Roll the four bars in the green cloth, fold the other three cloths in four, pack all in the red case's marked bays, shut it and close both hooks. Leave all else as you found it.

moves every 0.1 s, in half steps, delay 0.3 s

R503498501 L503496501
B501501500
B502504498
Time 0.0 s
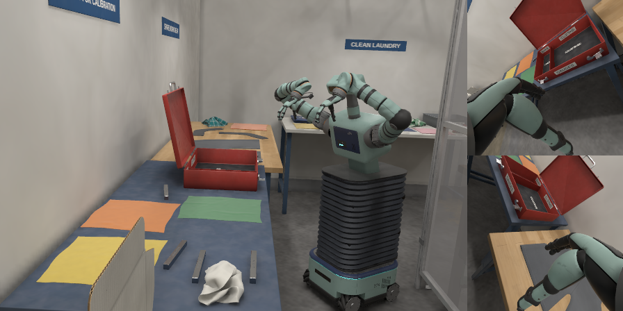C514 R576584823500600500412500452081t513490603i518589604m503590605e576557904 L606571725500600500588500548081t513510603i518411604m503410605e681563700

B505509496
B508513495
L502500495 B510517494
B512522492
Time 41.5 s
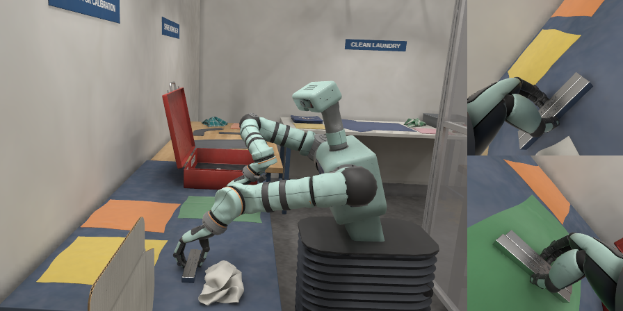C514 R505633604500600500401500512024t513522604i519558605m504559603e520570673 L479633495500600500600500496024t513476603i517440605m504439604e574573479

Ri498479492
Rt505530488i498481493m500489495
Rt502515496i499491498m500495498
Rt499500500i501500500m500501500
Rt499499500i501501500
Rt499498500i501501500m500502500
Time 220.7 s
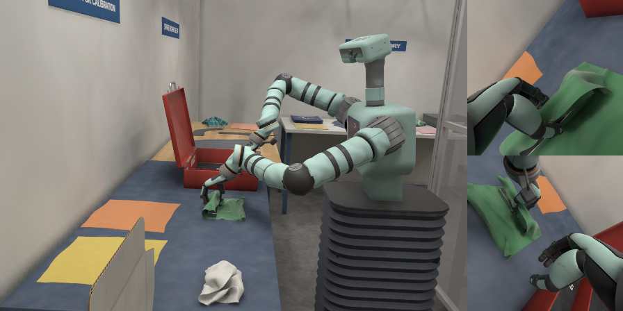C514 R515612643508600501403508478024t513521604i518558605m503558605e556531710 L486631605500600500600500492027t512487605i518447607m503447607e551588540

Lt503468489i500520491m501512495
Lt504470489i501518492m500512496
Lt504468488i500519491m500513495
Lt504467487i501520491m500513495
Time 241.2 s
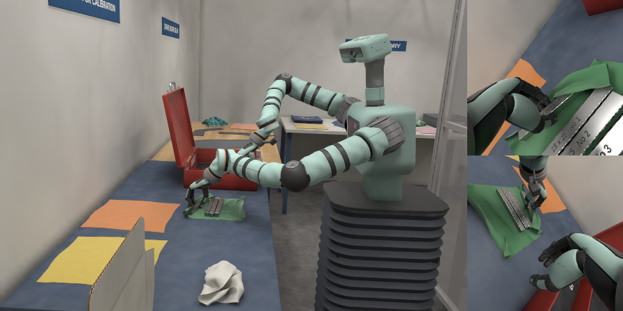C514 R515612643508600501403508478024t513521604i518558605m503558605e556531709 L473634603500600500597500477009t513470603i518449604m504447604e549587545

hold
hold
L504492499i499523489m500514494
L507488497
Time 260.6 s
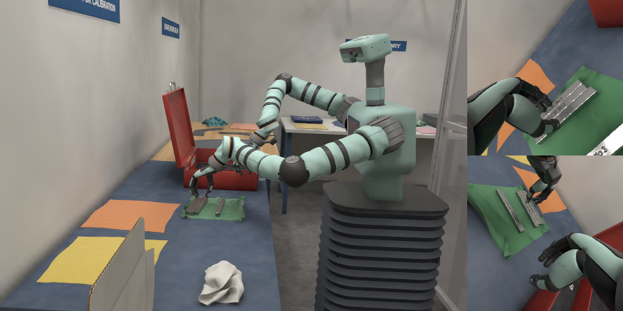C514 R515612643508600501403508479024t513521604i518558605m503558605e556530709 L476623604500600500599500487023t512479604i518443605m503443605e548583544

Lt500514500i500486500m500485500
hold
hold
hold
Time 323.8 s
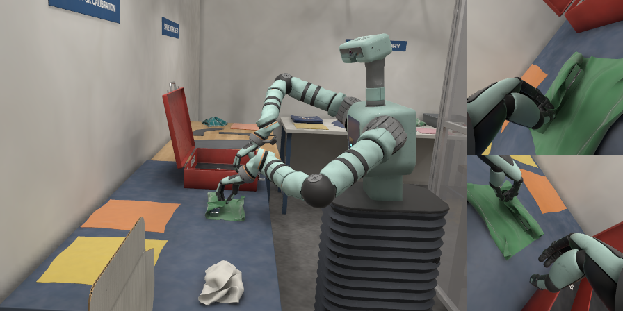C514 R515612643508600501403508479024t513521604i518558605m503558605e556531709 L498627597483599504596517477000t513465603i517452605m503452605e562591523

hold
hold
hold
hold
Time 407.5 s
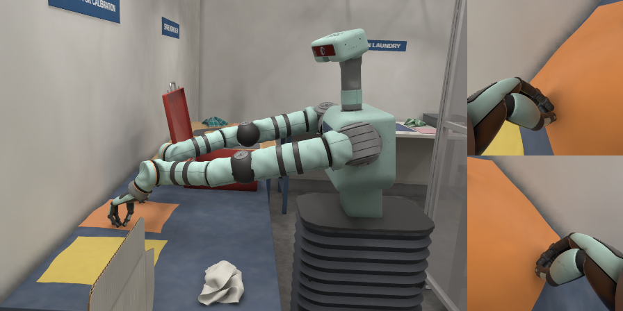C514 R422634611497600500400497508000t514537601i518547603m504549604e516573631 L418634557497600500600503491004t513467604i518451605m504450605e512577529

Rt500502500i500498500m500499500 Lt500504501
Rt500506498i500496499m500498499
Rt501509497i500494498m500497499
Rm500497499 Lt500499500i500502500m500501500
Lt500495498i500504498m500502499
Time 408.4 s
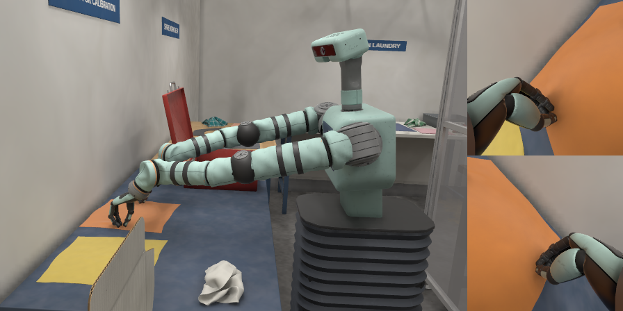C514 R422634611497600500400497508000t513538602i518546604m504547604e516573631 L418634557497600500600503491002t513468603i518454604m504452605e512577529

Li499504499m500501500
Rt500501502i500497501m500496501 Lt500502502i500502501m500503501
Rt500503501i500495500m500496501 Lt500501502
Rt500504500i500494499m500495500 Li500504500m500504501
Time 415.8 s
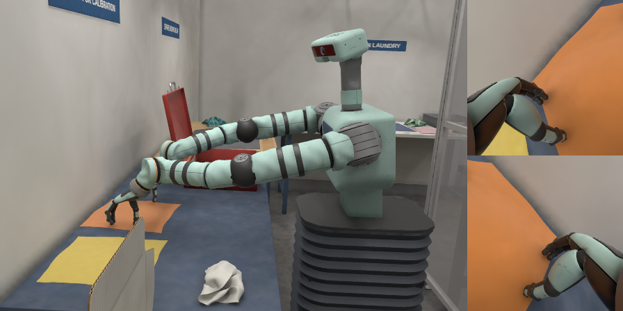C514 R424632612498600500400498508058t513504605i518575605m503575605e515570638 L420632556498600500600502491057t512495605i518425605m503425605e512578524

R507504501 L506504500
R507502501 L506502500
hold
L504502500
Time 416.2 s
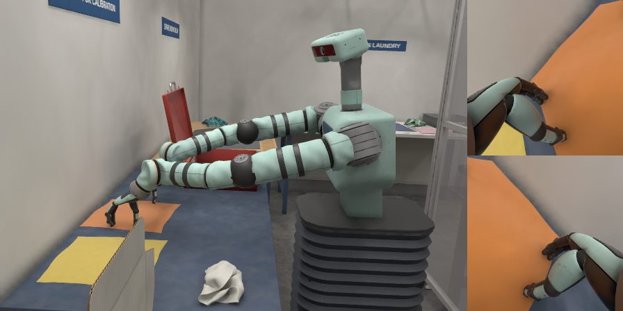C514 R424633612498600500400498508058t513504605i518575605m503575605e516571636 L420633556498600500600502491057t512495605i518425605m503425605e512579525

Lt501501500
hold
R506502500t499500500i500499500m500498500 L504502500500500500500t501499500i500501500m500502500
Rt500504500i500497500m500499500 Lt501497500i500502500m500501500
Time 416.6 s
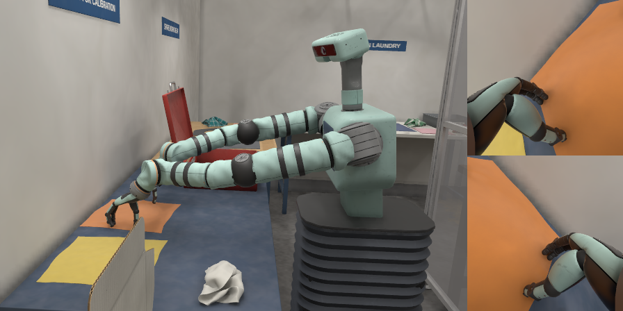C514 R424633612498600500400498508057t513505605i518575605m503575605e516572635 L420633556498600500600502491058t512496605i518425605m503425605e512579526

Rt500508500i499494500m500497500 Lt501492500i500505500m500503500
Rt501511500i499492500m500496500 Lt501488500i500507500m500504500
Lt501488500i500507500m500504500
Ri500496500m500496500 Li500505500m500505500
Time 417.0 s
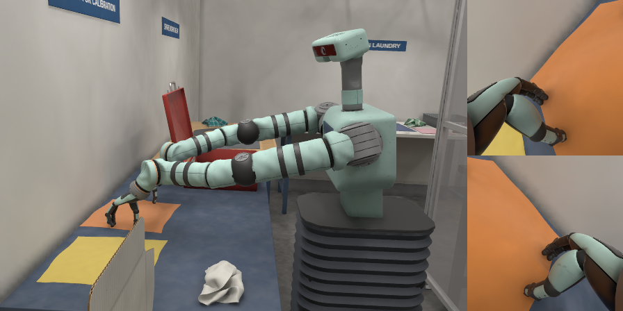C514 R424633612498600500400498508055t513506605i518573605m503574605e516572636 L420634556498600500600502491056t512495604i518427605m503426605e512578527

R503504501i500497500m500496500 L504502499t500494499i500504499m500504499
Rt500502500i500499500m500498500 Lt500498500i500501500m500502500
Rt500498500i500502500m500500499 Lt500503500i500498500m500499500
Rt500495500i500505500m500502500 Lt500507500i500495500m500497500
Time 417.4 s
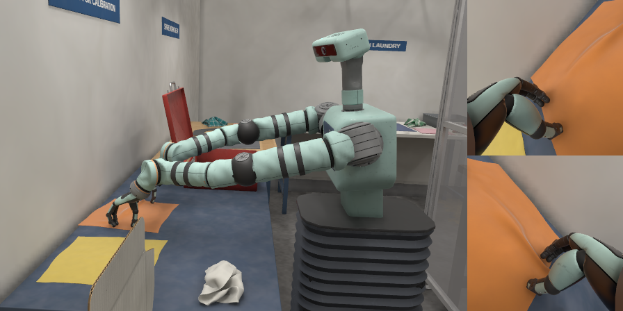C514 R424633612498600500400498508041t513514605i517566605m503569605e516572636 L420633557498600500600502491040t513485605i518434605m503432605e512578527

Lt500508500i500495500m500497500
Rt499494500 Lt500508500
Lt500507500
Rt499494500m500501500 Lt500506500
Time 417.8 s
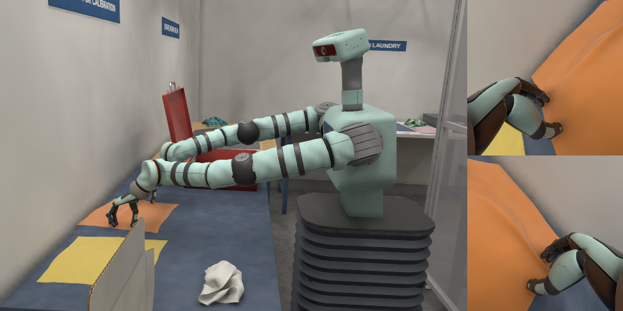C514 R424633612498600500400498508043t513513604i517568605m503569605e516572635 L420634556498600500600502491042t513486604i518432605m503431605e512578526

Rt500496500i500499500m500499500 Lt500504501i500501500m500502500
Lt500502501
Rt500498500 Lt500497500i500502500m500501500
Rt500499500 Lt501492500i500504500m500501500
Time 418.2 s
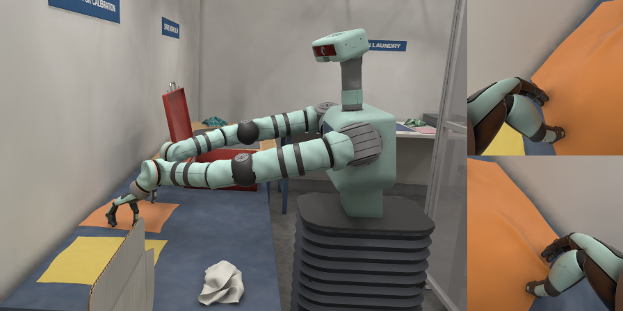C514 R424633612498600500400498508048t512509604i517569605m503570605e516572635 L420634556498600500600502491050t512493604i518430605m503430605e512578526

Lt501487499i500506500m500502500
Lt501487499i500506500m500503500
Rt500501500i500498500m500498500 Lt500501500i500499500m500501500
Rt500503500m500499500
Rt501508500i500495500m500497500 Lt499508501
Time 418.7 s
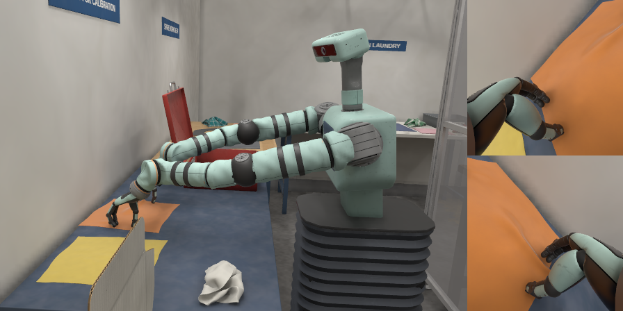C514 R424634612498600500400498508047t512509604i517569605m503569605e516572635 L420633556498600500600502491042t513488604i518434605m503432605e512578526

Rt501513499i500493499m500496499 Lt500507500
Ri500493499m500496499 Lt500506500
Rm500496500 Lt500505500
R504496500500500500500t500505500i500497500m500496500 L504496500
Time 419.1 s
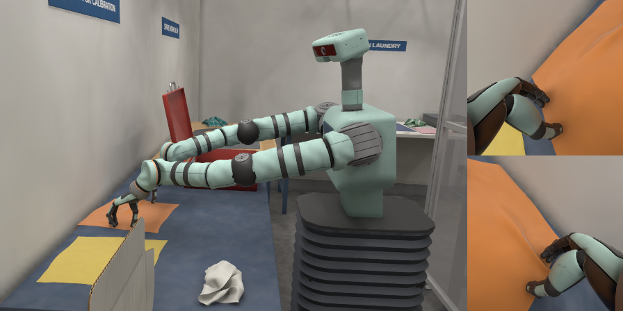C514 R424634612498600500400498508042t513511604i517565605m503567605e516572636 L420633556498600500600502491041t513487604i518433605m503433605e512578526

R504496500t500504500i500497500
Rt500504500i500497500m500496500 Lt500501500
Rt500504500i500497500 Lt500498500
Ri500497500m500497500
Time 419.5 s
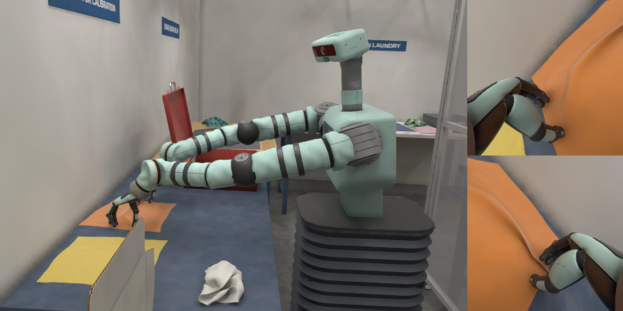C514 R424634612499600500400499508026t513522603i517559604m503562605e516572636 L420633556498600500600502491046t512491604i518433605m503433605e512578526

Rt500501500 Lt501497500
Rm500498500
Rt500499500 Lt500497500
Rt500498501i500501501
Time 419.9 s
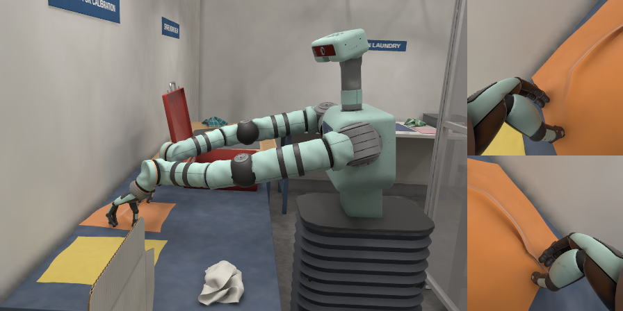C514 R424634612498600500400498508019t513525603i517555604m503558605e516572636 L420633556498600500600502491045t512491604i518433605m503433605e512579526

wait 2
Rm500499500
Ri501499500 Lt500501500i500498500m500498500
Rt500498500i501501500m500500501 L504494499t500501501
L504490499499500498500t500502501
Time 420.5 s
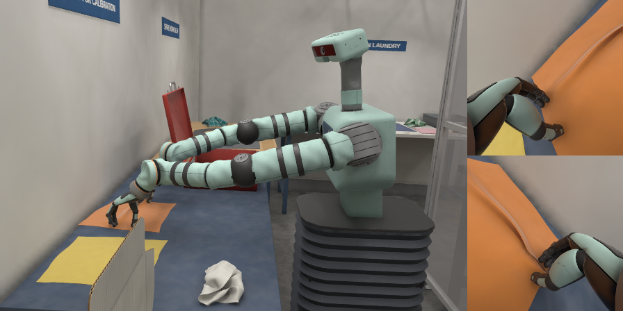C514 R424633612498600500400498508019t513525604i517556605m503557605e516571636 L420633556498600500600502491042t513488604i518433605m503433605e512579526

Rt499493500i500506500m500505500 L504490500t500504500i500496500m500497500
Rt500496501i500502500m500502500 L503494501t500502499i500498500m500499500
Rt500494501i500504500m500505500 L501496502502500499500t500505499i500495500m500495500
Ri500501500m500502500 L501496502t500502500i500499500m500498500e503470566
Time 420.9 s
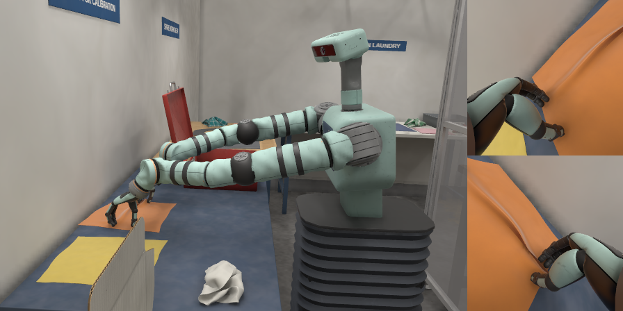C514 R424634612499600500400499508020t513524604i518556605m503556605e516571636 L419633556499600500600501491046t512490605i518431605m503431605e512578527

Rt500495500 Lt500504500i500497500m500496500e504472559
Rt500495500i500501500 L509494501498498501500i500498500
hold
hold
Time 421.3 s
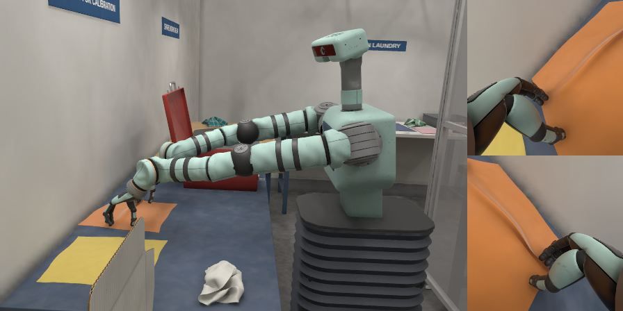C514 R424633612499600500400499508029t513519605i518560605m503561605e516571636 L418633557500600501600500491053t512494604i518428605m503428605e512574535

hold
Rt500499500
hold
hold
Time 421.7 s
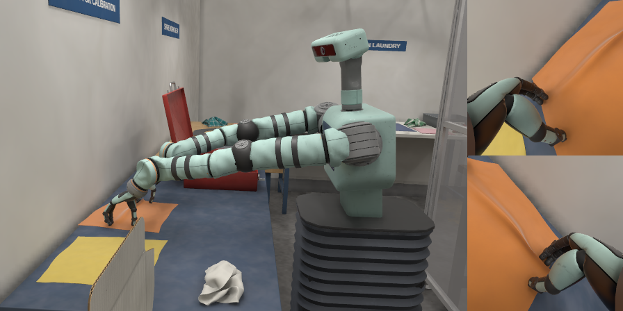C514 R424633612499600500400499508032t513516604i518561605m503561605e516571635 L418633557499600500600501492057t512496604i518426605m503426605e512572539

Rt500504500i500495500m500496500 Lt500495500i500504500m500505500
Rm500495500 Lt500494500i500505500
Rt500505500i500495500 Li500505500m500505500
Rt500504500i500495500m500495500 Lt500495500i500505500m500505500
Rt500504500i500495500m500495500 Lt500495500i500505500m500505500
Rt500504500i500495500m500495500 Li500505500m500505500
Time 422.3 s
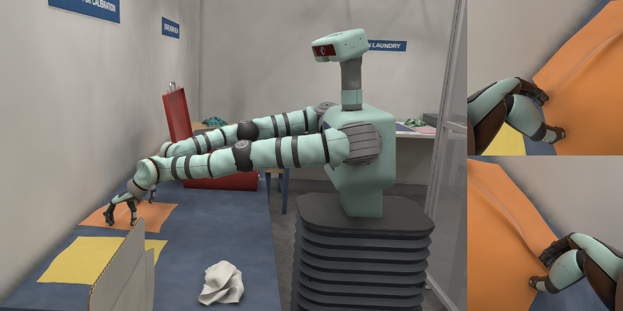C514 R424633612499600500400499508026t513519604i518557605m503557605e516571635 L418633557499600500600501492049t512491604i518429605m503430605e512572539

Rt500504500i500494500m500495500 Lt500496500i500505500m500505500
Rt500504500i500494500m500495500 Lt500496500i500505500m500505500
Rt500504500i500494500m500495500 Lt500496500i500505500m500505500
Rt500505500i500494500m500495500 Lt500496500i500505500m500505500
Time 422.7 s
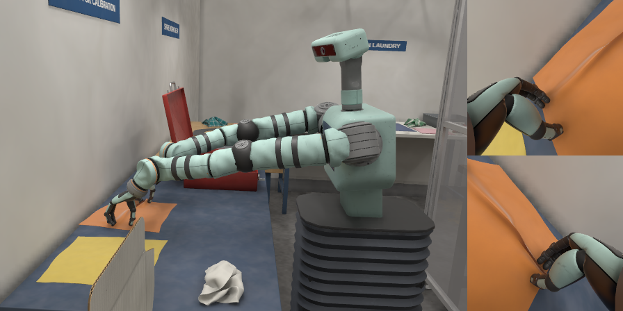C514 R424633612499600500400499508016t513523604i518551606m503552605e516571635 L418633557499600500600501492039t513487604i518435605m503435605e512572539

Rt500505500i500494499m500495500 Lt500496500i500505500m500505500
Rt500505500i500493498m500495500 Lt500496500i500505500m500505500
Rt500505500m500495500 Lt500496500i500505500m500505500
Rt500505500m500495500 Lt500496500i500505500m500505500
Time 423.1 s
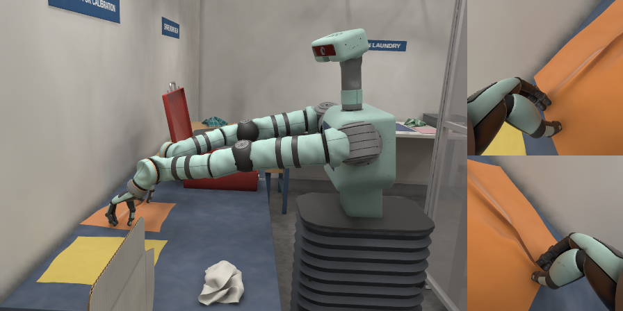C514 R424633612499600500400499508007t513526604i518545606m503546605e516571635 L418633557499600500600501492030t513483604i518441605m503441605e512572539

Rt500502500i499499500m500498500 Lt500496500i500505500m500505500
Rt501508498i499496499m500497498 Lt500495500i500505500m500505500
Rt501512496i498493497m501495497 Lt500495500i500506500m500505500
Rt501514495i499491496 Lt500495500i500506500m500505500
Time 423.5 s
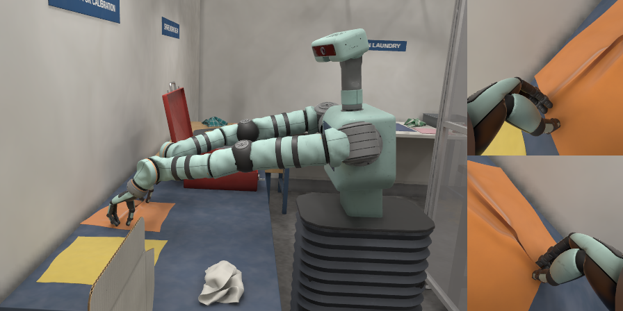C514 R424633612498600500400498508000t512529605i519542605m503542606e516571635 L418633557499600500600501492018t513478605i518447605m503447605e512572539

Ri499492497 Lt500495500i500506500m500505500
Rt501513496 Lt500495500i500505500m500505500
Lt500495500m500504500
Lt500495500
